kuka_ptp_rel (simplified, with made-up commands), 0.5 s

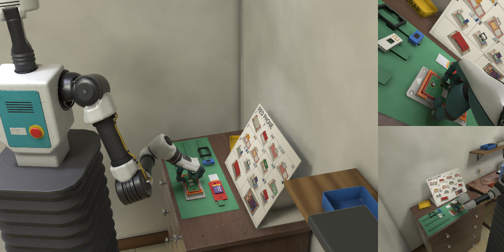R joints -22 22 104 -18 -74 85, 272 -432 18, 0 0 -100, 33 -95 0, 24, tips 17 19 107, 17 72 108, 6 44 69, -10 40 61, -21 39 55. Torso joints 460. Base. Camera -1275 -688 1196, 85 14 -51, 13 -99 -5

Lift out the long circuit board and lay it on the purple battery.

PTP_REL {A1 -0.35, A2 0.55, A3 1.66, A4 0.53, A5 -1.35, A6 -0.16}
GRIP(8.9)
SET_thumb({thumb_x 0.1, thumb_y 1.2, thumb_z -0.1})
SET_index({index_x 0.9, index_y -2.3, index_z -1.3})
SET_middle({middle_x 0.0, middle_y 0.1, middle_z -3.2})
SET_ring({ring_x 0.1, ring_y 0.4, ring_z -2.9})
SET_little({little_x -0.3, little_y 1.3, little_z -2.1})
